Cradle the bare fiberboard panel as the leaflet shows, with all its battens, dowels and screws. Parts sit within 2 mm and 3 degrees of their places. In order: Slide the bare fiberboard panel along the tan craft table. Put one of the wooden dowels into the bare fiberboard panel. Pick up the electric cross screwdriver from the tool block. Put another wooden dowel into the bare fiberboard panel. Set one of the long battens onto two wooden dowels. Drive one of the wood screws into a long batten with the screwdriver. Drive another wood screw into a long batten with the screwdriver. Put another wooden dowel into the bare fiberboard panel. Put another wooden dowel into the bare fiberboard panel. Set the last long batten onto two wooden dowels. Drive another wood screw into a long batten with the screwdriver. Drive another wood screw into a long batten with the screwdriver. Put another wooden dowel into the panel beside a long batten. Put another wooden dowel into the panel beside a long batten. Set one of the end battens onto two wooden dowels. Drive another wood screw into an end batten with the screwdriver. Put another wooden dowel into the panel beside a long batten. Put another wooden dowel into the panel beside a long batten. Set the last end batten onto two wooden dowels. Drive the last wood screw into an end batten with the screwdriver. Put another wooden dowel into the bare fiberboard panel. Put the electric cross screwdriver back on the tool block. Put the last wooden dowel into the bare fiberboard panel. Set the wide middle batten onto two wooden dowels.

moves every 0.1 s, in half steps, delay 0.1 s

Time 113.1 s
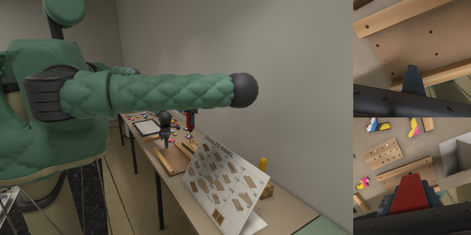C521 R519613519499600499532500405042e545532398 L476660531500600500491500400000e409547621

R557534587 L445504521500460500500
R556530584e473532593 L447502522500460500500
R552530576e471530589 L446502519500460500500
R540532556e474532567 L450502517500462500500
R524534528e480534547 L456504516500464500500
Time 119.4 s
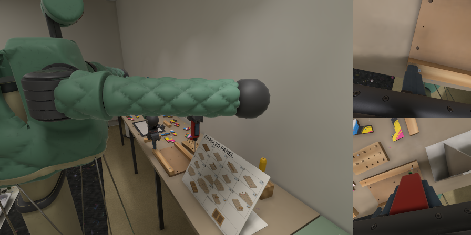C521 R523619500500600500532500405042e547534379 L455667540500600500544500410000e386548624

hold
R498512496
R499528497
R498532499
R498520499
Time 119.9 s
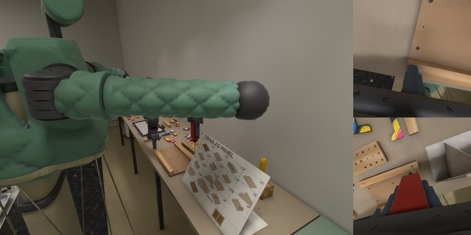C521 R523622499500600500532500405042e547536379 L455667540500600500544500410000e386548624

R497510498
hold
hold
R499494497
R499498497
R499514497
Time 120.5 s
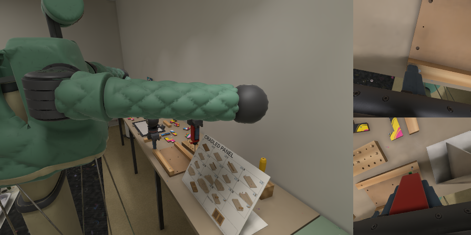C521 R523625500500600500532500405042e547538380 L455667540500600500544500410000e386548624

R498530499e497522515
R498532499e497522515
R498524496e498518511
R498516496e498516511
R499512497
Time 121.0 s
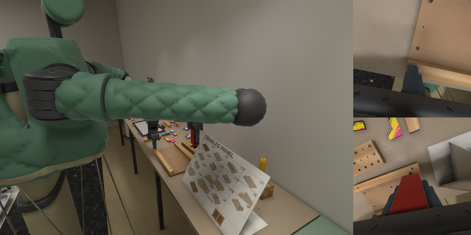C521 R523632500500600500532500405042e546541381 L455667540500600500544500410000e386548624

R499514497
hold
R499516497
hold
R498516496
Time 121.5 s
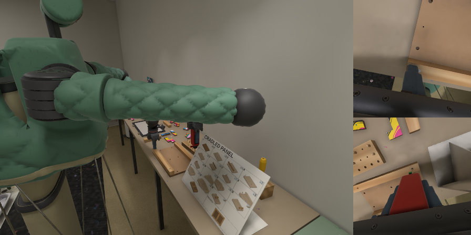C521 R523632500500600500533500406042e546541381 L455667540500600500544500410000e386548624

R499518494
hold
hold
R499518497
R499518497
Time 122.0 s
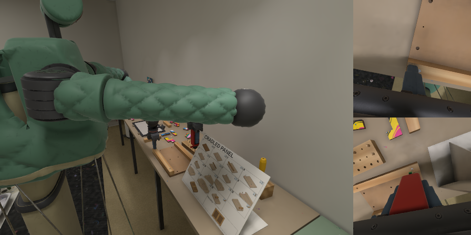C521 R523632500499600500533500406042e546542381 L455667540500600500544500410000e386549624

R498518496
R498518496
hold
hold
hold
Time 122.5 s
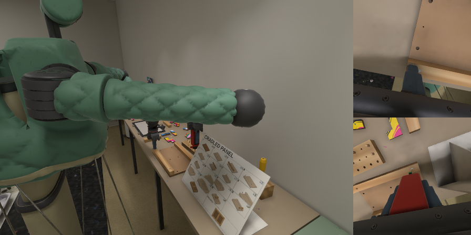C521 R523633500499600499533499406042e546542381 L455667540500600500544500410000e386549624

hold
hold
hold
hold
R498490496
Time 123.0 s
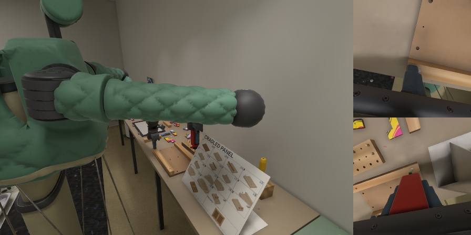C521 R523633500499600499534499406042e546542381 L455667540500600500544500410000e386549624

R498466499
R500440510e502472511
R503428528e501466530
R503450560e498480559
R507476587e493500589
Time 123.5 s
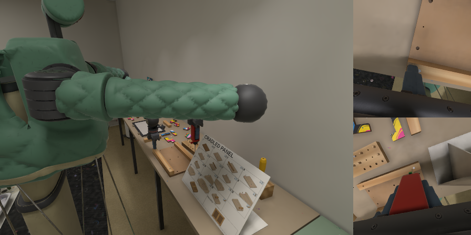C521 R523624502499600500532500405042e546537382 L455667540500600500544500410000e386548624

R507492604e487512605
R512496607e482514609
R510500603e478516604
R510498603e473520607
R510498603e469520607
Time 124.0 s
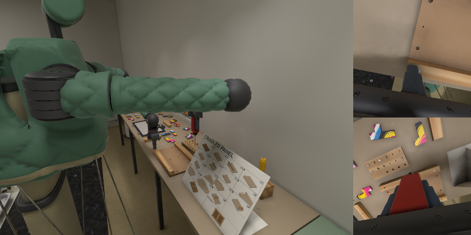C521 R526622528499600499532500405042e543537406 L455667540500600500544500410000e386549624

R510498603e464518606
R511498602e459520607
R510498596e455520605
R506510569e462522581
R503522538
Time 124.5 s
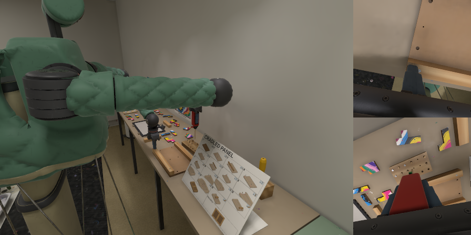C521 R528622554499600499532500405042e535541430 L455667540500600500544500410000e386548624

R502516511
hold
hold
hold
R498508499
